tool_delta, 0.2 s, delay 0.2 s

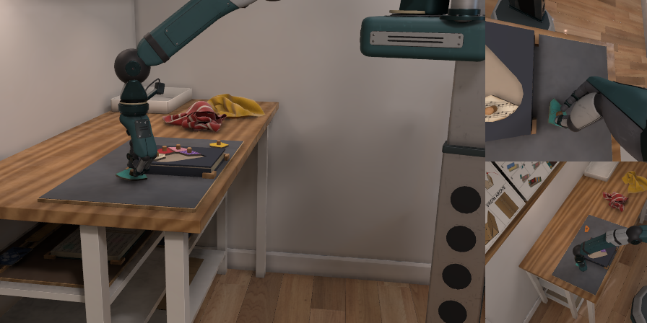R -244 366 1271, -39 80 47, 49 61 -62, 4, tips 15 32 124, 16 59 126, 6 44 69. Camera 1207, 0 26 96, 100 -1 0

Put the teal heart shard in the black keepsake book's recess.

R500497496500500501505t500497500i499504500m500500502
